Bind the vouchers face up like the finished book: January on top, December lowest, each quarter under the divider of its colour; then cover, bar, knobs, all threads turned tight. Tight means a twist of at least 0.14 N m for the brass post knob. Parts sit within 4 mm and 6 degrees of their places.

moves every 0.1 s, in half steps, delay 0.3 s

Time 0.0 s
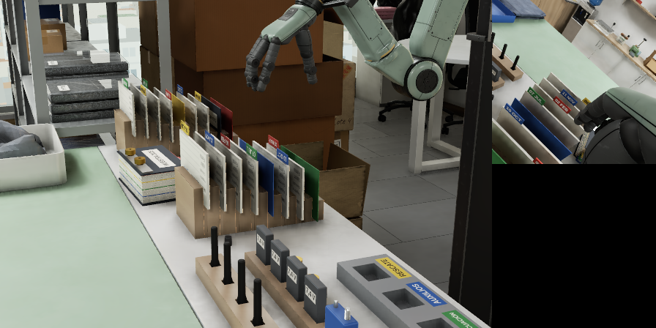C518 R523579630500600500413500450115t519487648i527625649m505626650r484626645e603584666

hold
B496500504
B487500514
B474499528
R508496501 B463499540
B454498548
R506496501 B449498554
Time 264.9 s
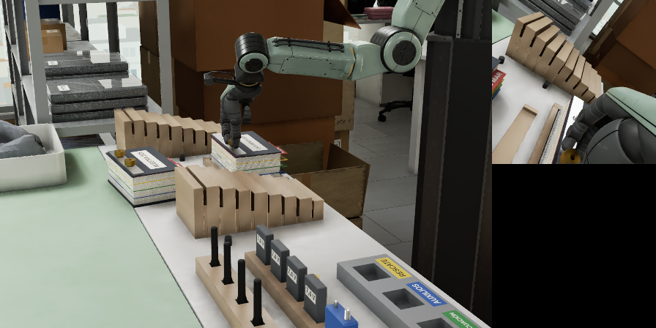C518 R493621664499600499487500599014t518538649i531571649m508572649r487552568e585565656

R498498502498544498500
R498498502500518498500t507525491
hold
hold
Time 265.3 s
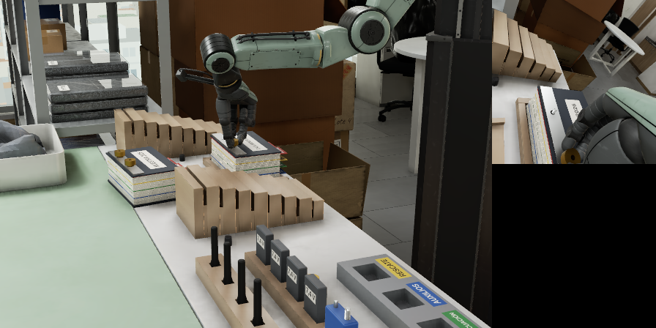C518 R492622665499600500543500590014t517539648i531571649m508573650r487552568e567553653

R500498500t505518495i498491497m500492497
Rt501505499i499497499m500498499
R500498500498498498500t499500500i500500499m500501500
R500498498498496498500t500499500i500501500
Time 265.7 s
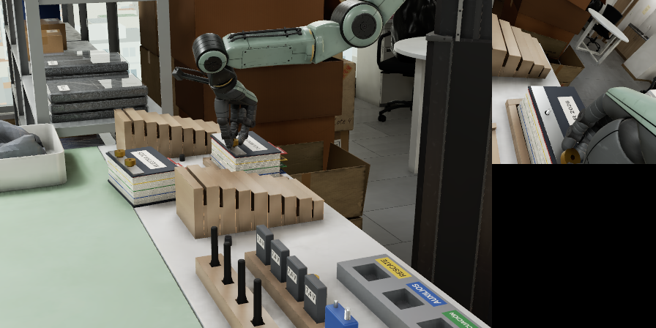C518 R492621664500600500550500587014t518539648i531571649m508573650r487552568e564551653

R500498498500494500500m500501500
R500498500500492500500t500499500i500501500
R500498500500480500500t500497500i500502500m500503500
R500500500500462500500t501494500i500507500m500506500r500498504
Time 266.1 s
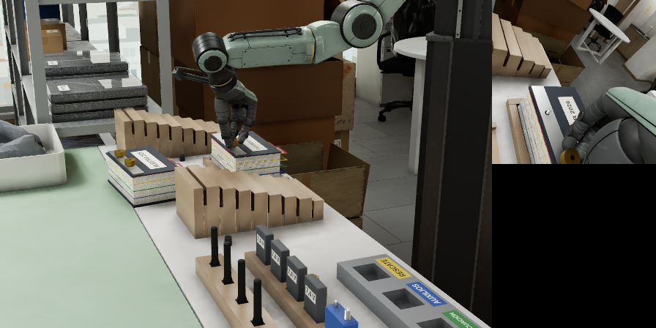C518 R492621664500600500549500587018t517537649i531573649m508574650r487552568e564551653

R502502498500442500500i500506500m501507499r500497507
R502500498500428500500t502497500m501504500r500497508
R504500499500422500500t501500500m500501500r500499507
R504500501500418500500r500500505
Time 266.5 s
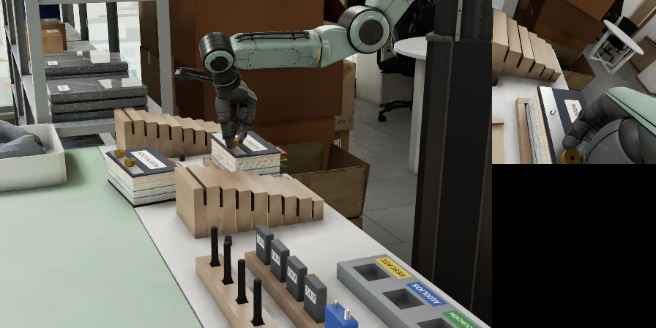C518 R492621664500600500534500594024t517534649i531576649m508578650r487551568e569555653

R502502500500420502500m500499500
R502502500500422502500i500500501r500500502
R502502500500424502500
R502500502500430502500
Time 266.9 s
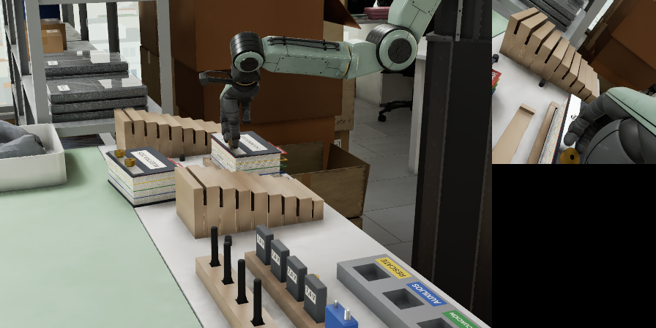C518 R493621664501600499476501597030t519531649i531580649m508581650r487549578e587566657

R502500502500434502500
R500502500500436502500
R500502500498440500500
R502502502498444500500
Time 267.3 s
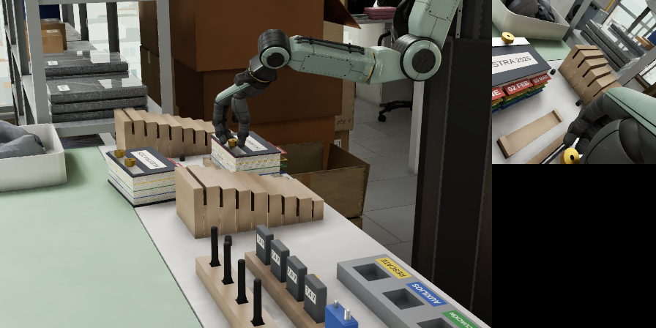C518 R493621664501600500427500568030t519532649i531580650m508581650r487549580e602572662

R502500502498444502500
R500500500498444502500
R500500500500444500500
R500500502500444500500
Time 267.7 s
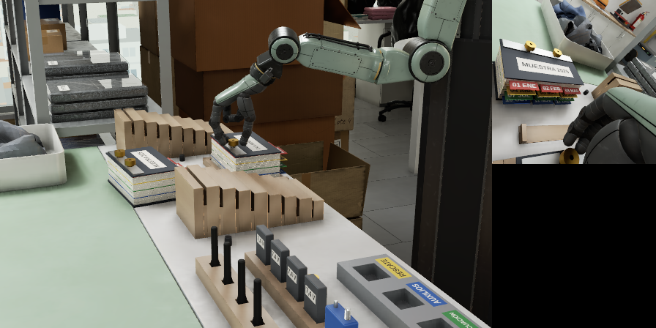C518 R493621665501600500404500528030t519532649i531580650m508581650r487549580e608574666

R500502502498442500500
R500502502498442500500
R500500502500440500500
R500500502500436500500
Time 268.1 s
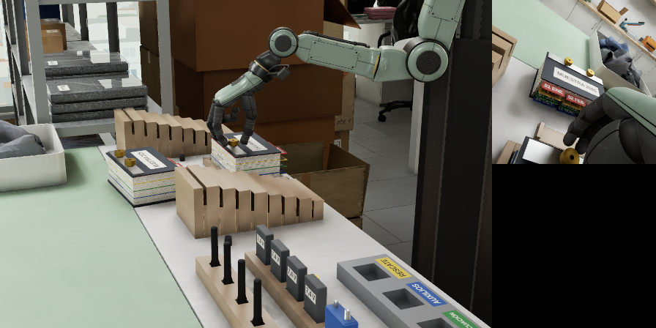C518 R493621665500600500401500485030t519532649i531580650m508581650r487549580e607574669

R500500502498432500500
R500500502498430498500
R500500502500426498500
R498498500500422500500
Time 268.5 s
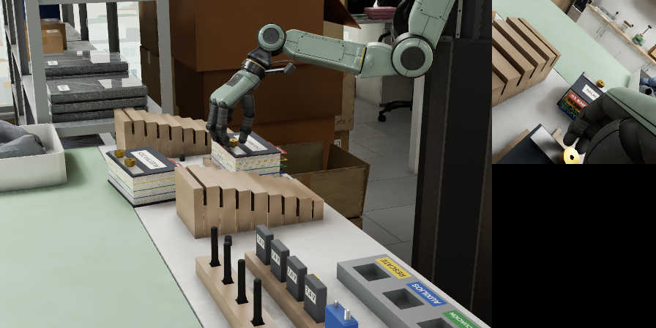C518 R493621665500600500419500442030t519532649i531580650m508581650r487549580e599571673

R498498500500420500500
R500500502500418498500
R500500500500426498500
R500498500500438498500
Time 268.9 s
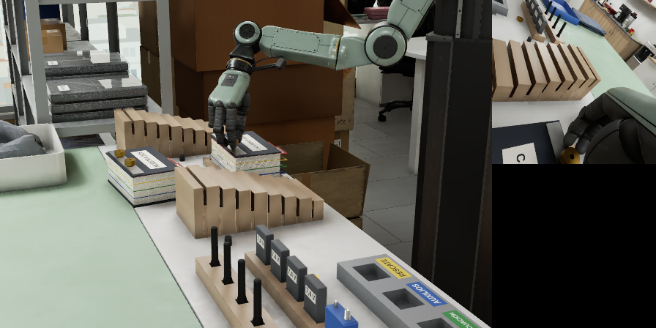C518 R493621665499600500463500407030t519532649i531580650m508581650r487549580e584565677

R500498500500460498500
R500498498500484498500
hold
R502500500
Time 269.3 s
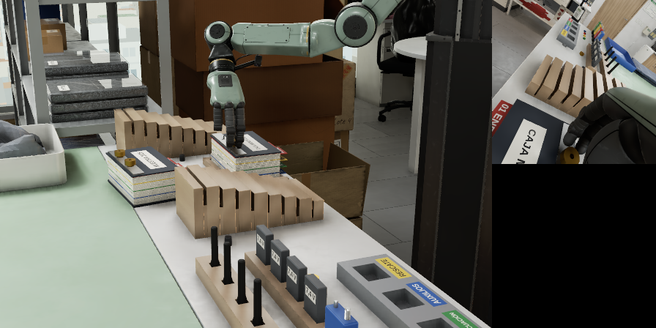C518 R492621665499600499518499402030t519532649i531580650m508581650r487549580e566553679

Rt500502500i500497500m500499500
Rt500505500i500494500m500495500
Rt500506500i500493500
Rt500505500m500495500
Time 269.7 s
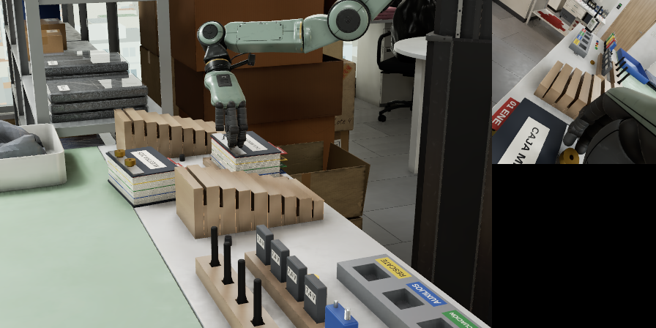C518 R493621665500600499525499403030t519532649i531580650m508581650r487549580e563551679

Rt500501499m500499499
Rt501508497i499495498m500497498r500500498
Rt502514495i498492497m499494497r500500496
Rt502517495i498491497m499493498
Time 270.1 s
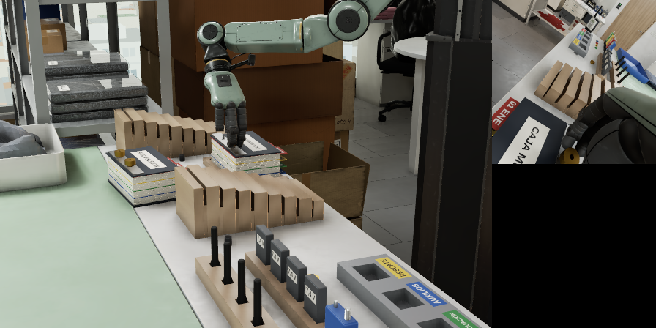C518 R493621665500600499525499403019t519537649i531575651m508576650r487549580e563551679

R500498500500502500500t502520494i498489496m499492497r500500496
R500498500500514500500t502520493i498488496m500492497r500500497
R500498500500532500500t502520494r500500497
R500498500502552500500t502519494r500501497
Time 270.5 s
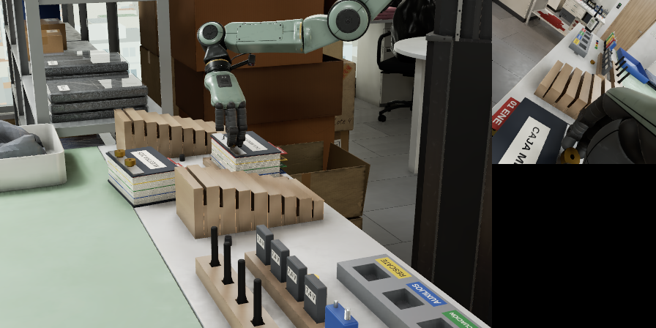C518 R493621665500600500524499403015t519539648i531573650m507574649r487549575e564551679

R500498498502570500500t502517495i498489497m500493498r500501497
R500500500500578502500r500501497
R500500500500582502500t503518494r500501497
R500500500500580500500t503519494i498489496m500493497
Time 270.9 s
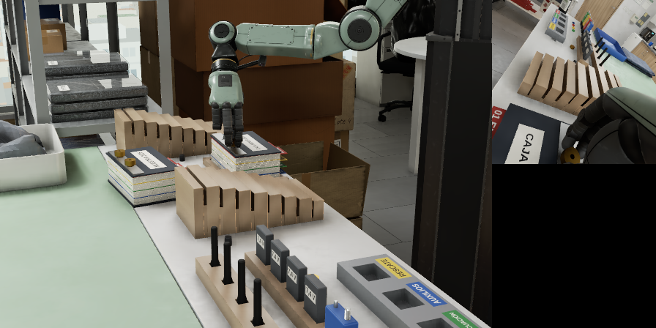C518 R493621665501600500494500400015t519540648i531573650m508574649r487549572e571556679

R500500498500576500500t502517495r500501498
R500500498502572502500t502516495i498490496m500494497r500501499
R500500500502568502500t502515495i498491497m500495498
R500500500500564500500
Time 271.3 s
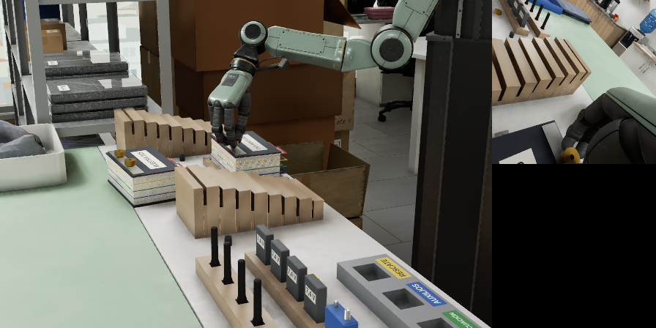C518 R493621665501600499438500422015t519539648i531573650m508574649r487551569e589567676

R500500498500560500500
R500500500500558500500t502516495
R500500500500558500500t502517495m499494498
R500500498502556500500i498490497
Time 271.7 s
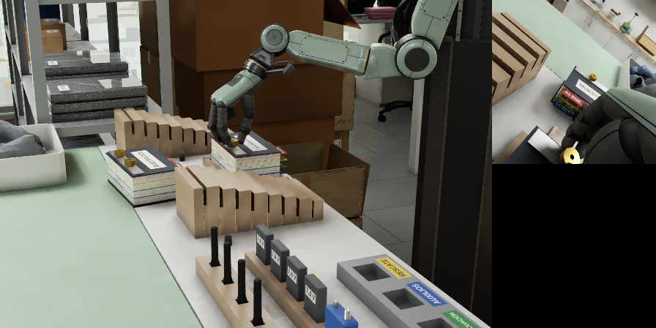C518 R493621665500600500407500463015t519539648i531573650m508574649r487551568e603572671

R500500498502556500500
R498500500500556500500m500494498
R498500500500556500500t503516495
R500500500500558500500
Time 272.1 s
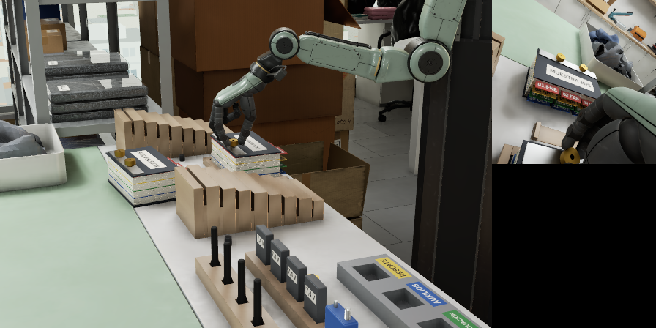C518 R493621664500600500400500506015t519539648i531573650m507574649r487551568e609574668

R500500500500562498500t503515496i498491497m500495498
R498500500500564498500t502514496
R498500500502568498500i498492497m500496498
R500500500502572498500
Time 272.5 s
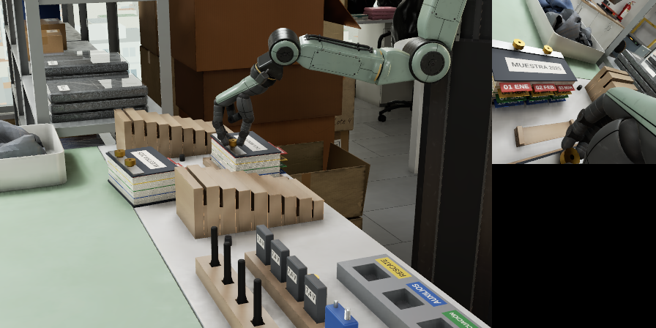C518 R493621664500600499412500548015t519539648i531573650m508573649r487551568e608574665

R500500500500576500500
R498500500500580500500
R498500500500582498500t503516495i498491497m500495498
R500500500500584498500
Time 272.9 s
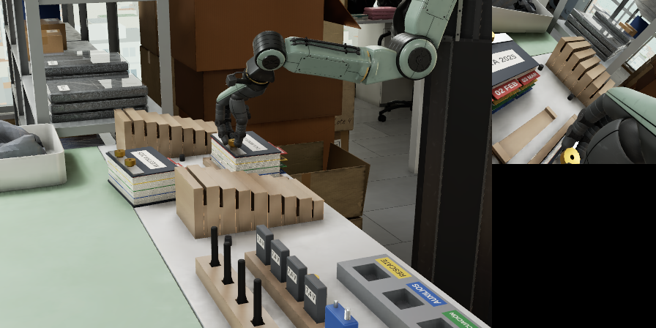C518 R493621664500600500449500586015t519539648i531573650m508574649r487551568e598571660

R500498500500576498500
R500498502498562498500t503517495i498490497m500494498
R500498502498540498500
R500498500500516500500
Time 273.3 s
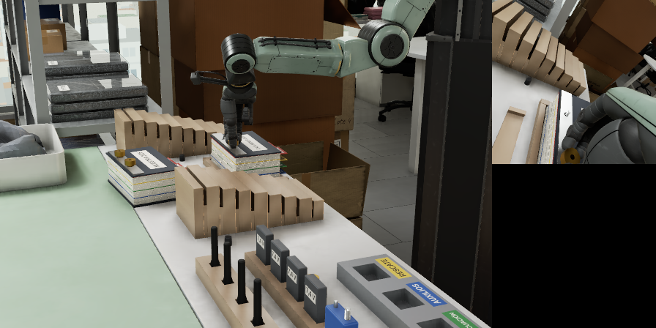C518 R492621664499600500509500600015t519539648i531573650m508574649r487551568e580562655

hold
Rt503513496i499492497m500496498
Rt502509498i499494498m500497499
Rt501504499i499497499m500499500
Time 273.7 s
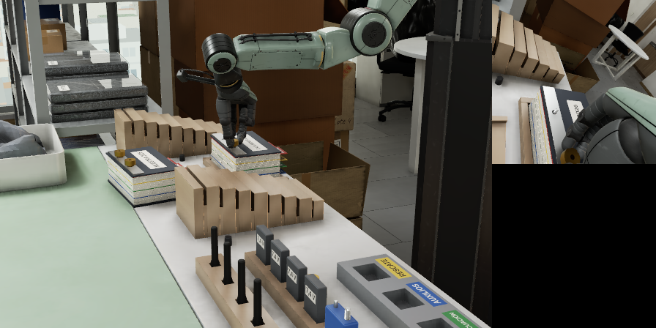C518 R492621664500600500533500594015t518539648i531573650m508574649r487551568e570555653

Rt499500500i499500500m500499500
R500500500500496500500t500500499i500501500m500501500
R500500500500494500500t500500499
R502500500500482500500t500499500i500501500m500502500
R502500500500468500500t500499500i500502500m500502500
R502500500500448500500t500495501i499506500m500506500r500499502
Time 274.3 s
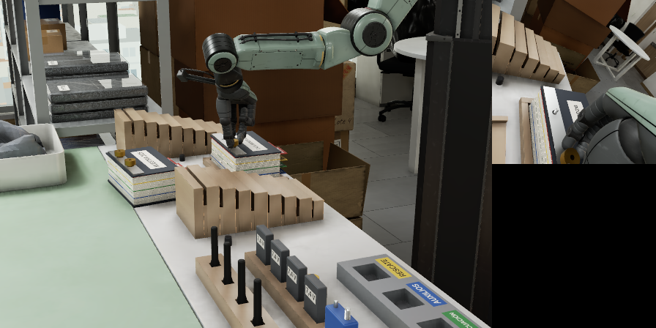C518 R492621664500600500532500595018t518537648i531574650m508575649r487551568e570556653

R502500500500430500500t501495500i500506500r500498506
R502500498500420500500r500499506
R502500498500418502500i500501500m501500500r500499507
R502500500500420502500r500499506
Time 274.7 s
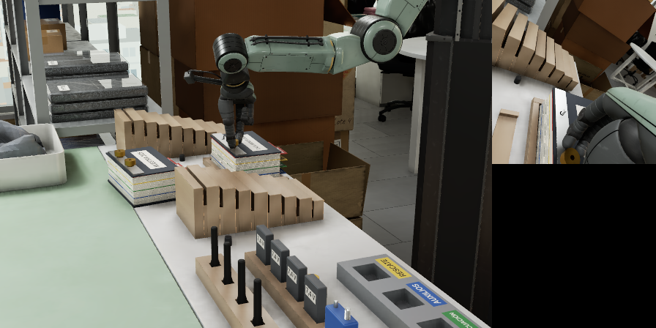C518 R492621664500600500508500600023t518535648i531577650m508578649r487551568e578561654

R502500502500424502500r500499505
R502500502500428502500t500500501
R500502500500432502500
R500500500498436502500r500500501
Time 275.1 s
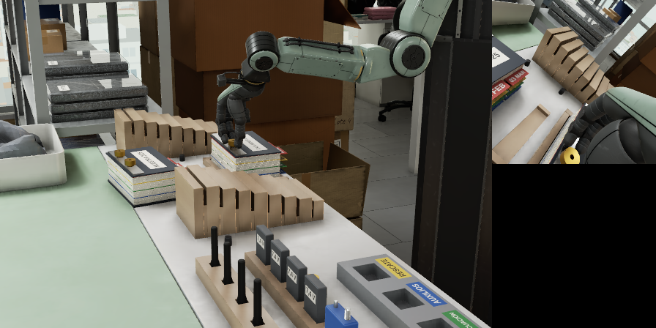C518 R493621664501600500449500586030t519531648i531581650m508581649r487549577e595570660

R500500500498440502500
R500500500500442502500
R502500502500442500500
R502500502498444500500
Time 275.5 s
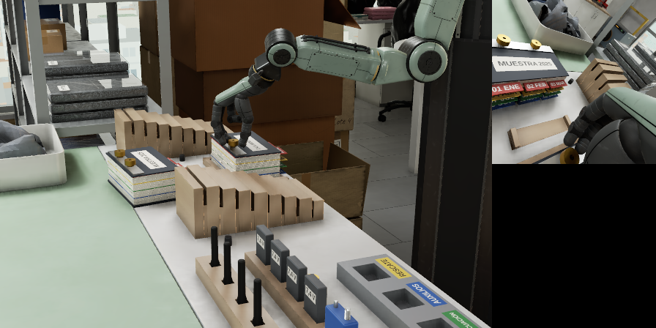C518 R493621664501600500413500549030t519531649i531580650m509580649r487549579e606573664

R500500502498444500500
R500500502498444502500
R500500502498444500500
R500500500500442500500
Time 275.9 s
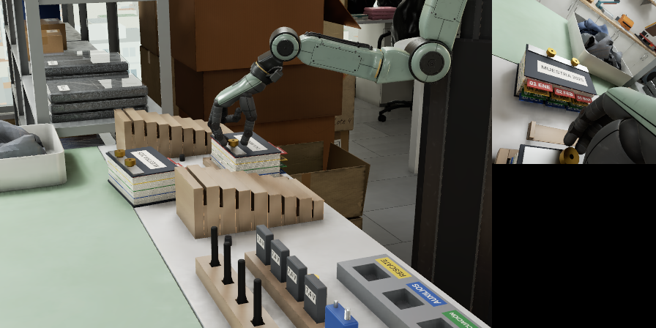C518 R493621665500600500400500506030t519531649i531580650m509580649r487549580e609574667

R500500500500440500500
R500502502498436500500
R498500502498432500500
R500500502500430500500
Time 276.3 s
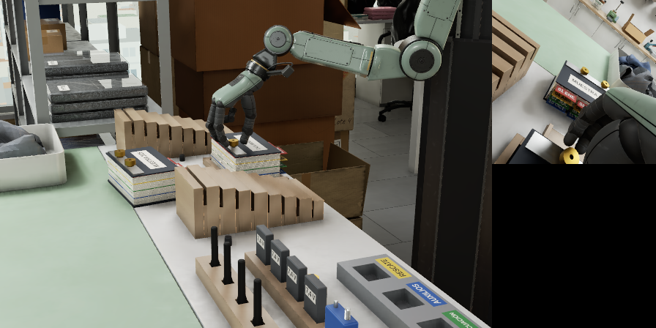C518 R493621665500600500407500463030t519531649i531580650m509580649r487549580e604573671

R500500502500424498500
R500500500500420498500
R498498502500418498500
R498498500500418498500
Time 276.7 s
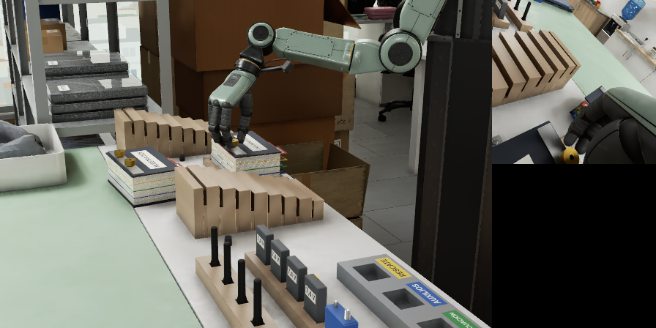C518 R493621665499600500437499422030t519531649i531580650m509580649r487549580e593569675

R500498500500426498500
R500500500500438498500
R500498500500462498500
hold
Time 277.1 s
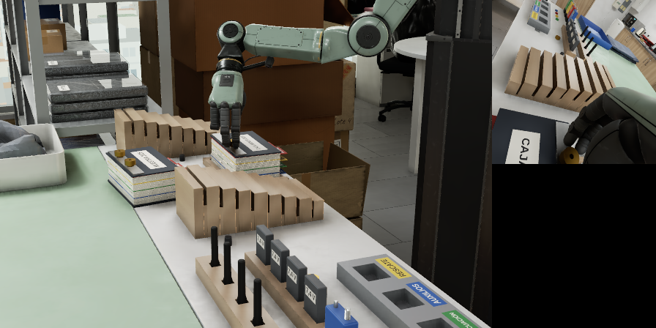C518 R493621665499600500494500400030t519531649i531580650m509580649r487549580e573558679

R502498500500498500500
hold
Rt500502500i500498500
Rt500506500i500495500m499496501
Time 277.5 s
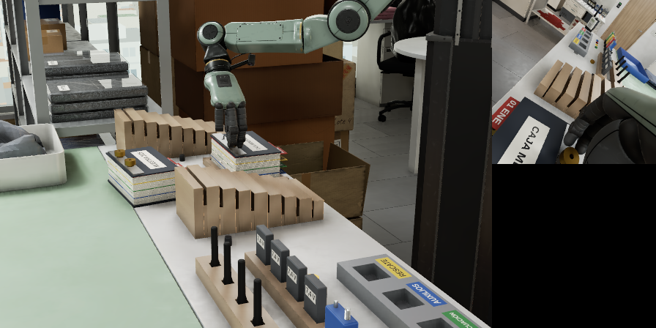C518 R492621665500600500524500403030t519531649i531580650m509580649r487549580e563551679

Ri500494500
Rt500506500i500494500m500495500
Rt500501500i500499500m500498500
Rt501507498i500496499m500497499r500500499
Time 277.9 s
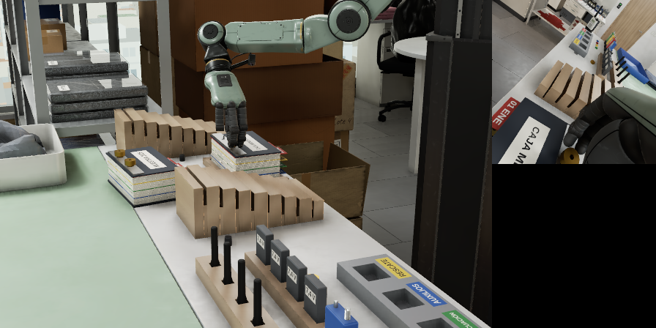C518 R493621665500600500525500403027t519533649i531579650m509580650r487549580e564551679

Rt502514495i499493497m500495497r500500496
Rt502515495i499492497m500494497
R500500500500502500500t502515496i499491498m500494498r500500496
R500498498500514500500t502516495i498490497m499493497r500500497
R502498498500532500500t502518495m499492497r500500497
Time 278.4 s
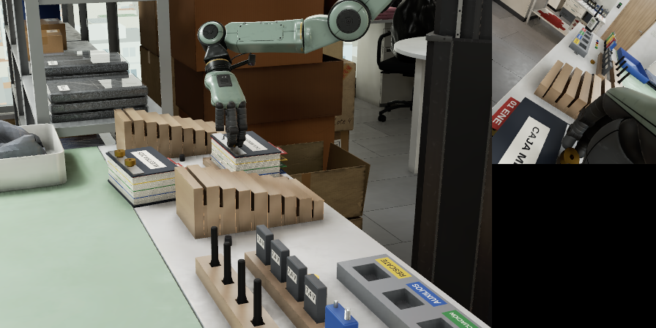C518 R493621665500600500525500403018t519538649i531575650m508575650r487549579e564551679

R502500500500552500500t502517495m500493498r500500497
R500500500500570500500t503516495i499491497m500494498r500501497
R502500500500578500500
R502500498502582500500t503518495i498490497r500501497
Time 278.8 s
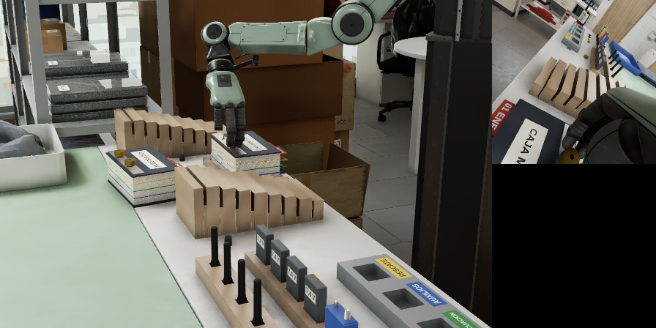C518 R493621665500600500513500401016t519539648i531574650m508574649r487549574e567554679

R502500498502580500500t503519494i498489497m500492497r500501497
R500500498500576502500m500493497
R500500498500572502500t502518494r500501498
R500500498502568502500t502517495i498491497m499494498r500501499
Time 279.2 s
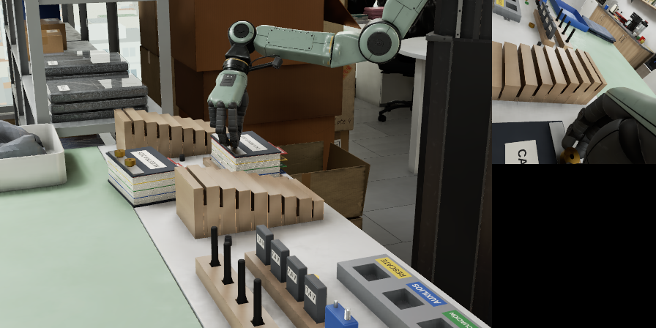C518 R493621665501600500457500410016t519539648i531574650m508574649r487550571e585565677

R500500498502564500500t502516495
R500500498502560500500t502515496m500495498
R500500500502558500500t502514496i498492497
R500500500500556500500
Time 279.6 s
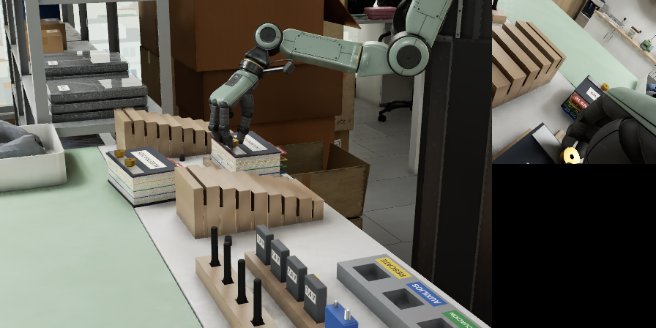C518 R493621665500600499415500447016t519539648i531574650m508574649r487551568e600572672

R500500498500556500500
R500500498502556500500t502515495i499491497
R500500498502556500500t503516495i499490497
R498500498500556500500t503517495m499494498
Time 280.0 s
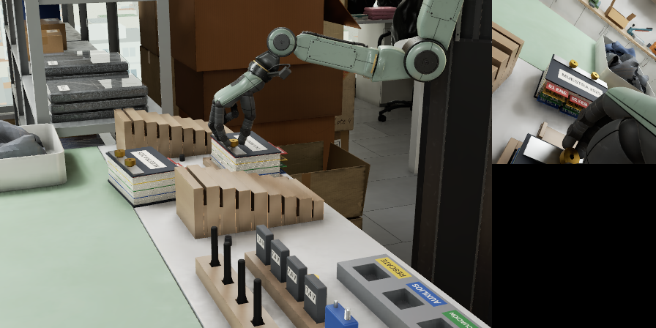C518 R493621665500600499401500489016t519539649i531575650m508574649r487551567e608574669

R498500500500558500500
R498500500500562500500i498490497
R498500498500564498500
R498500500500568498500
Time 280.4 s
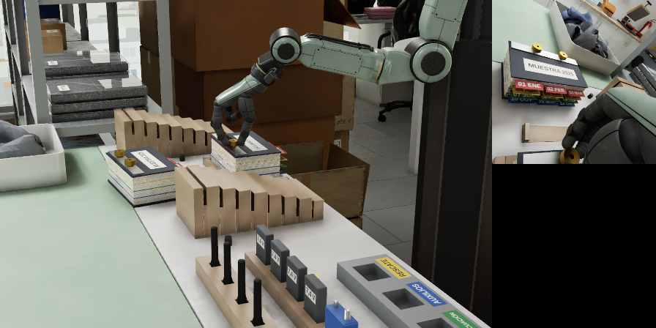C518 R493621665500600500405500532016t519539648i531574650m508574649r487551567e608574666

R498500500500572498500
R498500500500576498500
R498500500500582498500
R498500500500584498500t502516495i498491497m500495498
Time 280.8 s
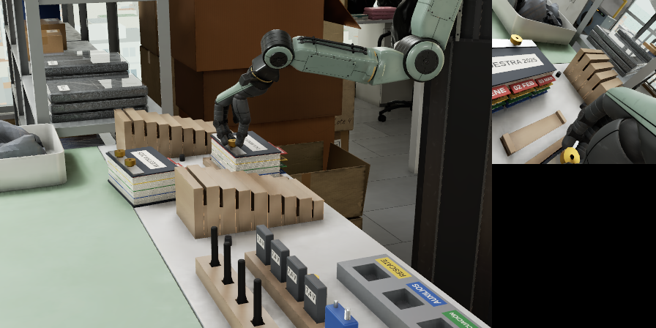C518 R493621664500600499431500573016t519539648i531574650m507573649r487551567e601572662

R498500500500582498500
R498500500500574498500
R500500502498564498500
R500498502498542498500
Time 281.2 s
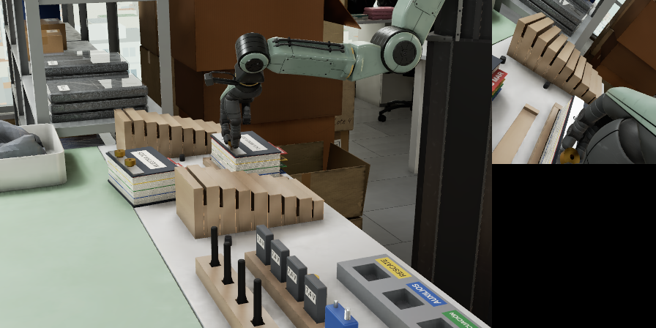C518 R493621664499600500486500599016t519539648i531574650m507573649r487551567e585565656

hold
R500500500498504498500
hold
Rt502513497i499492498m501496499
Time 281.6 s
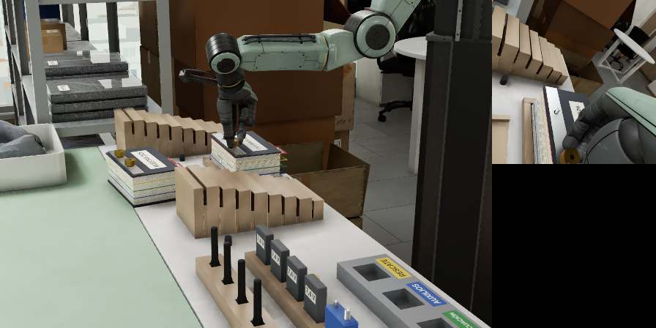C518 R492621664499600500531500595016t519539648i530574650m507574649r487551567e571556653

Rt502510497i499494498m501497499
Rt501505499i500497499m500499499
R500500500500498500500t500500499i499500500m499500500
R500500500500496500500t500499500i500501500m499500500
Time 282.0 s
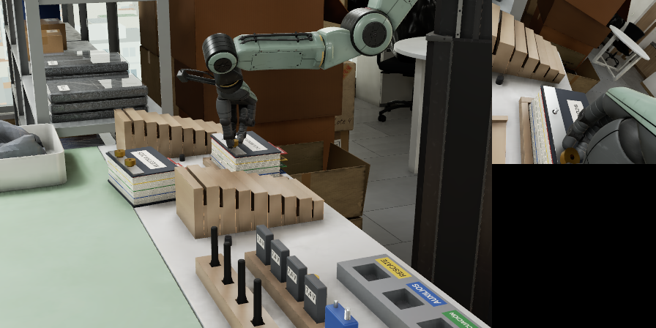C518 R492621664500600500533500594017t519538649i531574650m508574650r487551567e570555653

R500500500500494500500m500501500
R500500500500482500500i500501500
R502500500500468500500t500499500i500502500m500502500
R502500500500448500500t500495500i500505500m500505500r500499502
R502500500500430500500t500494500i500504500m500506500r500498506
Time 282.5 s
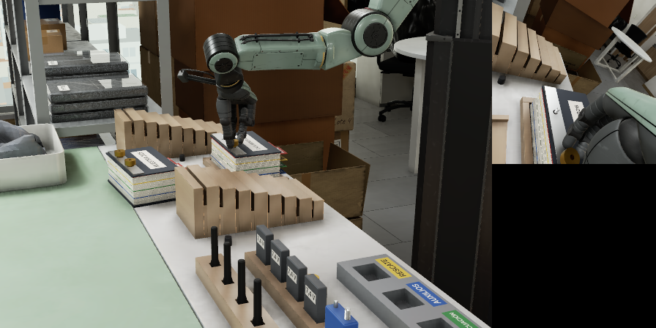C518 R492621664500600500530500595020t519536649i531576650m507575650r487551567e571556653

R502500498500420500500t501496500m501504500r500499506
R502500500500418502500r500499507
R502502500500420502500r500499506
R502502500500424502500r500499505
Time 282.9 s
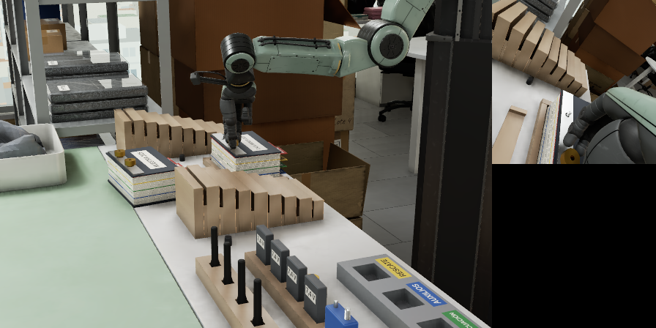C518 R492621664501600500485500599029t519532649i531580650m508581650r487550571e587566657

R502500500500428502500r500499503
R502500500500434502500
R502500500498438502500r500500501
R500500502498440502500
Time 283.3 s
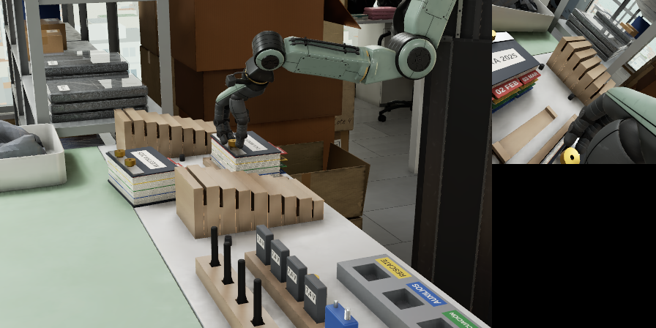C518 R493621664501600500432500573030t519531649i531581650m508581650r487549578e602572662

R500502502498440502500
R500502502498442500500
R500500502500444500500
R500500500500444502500
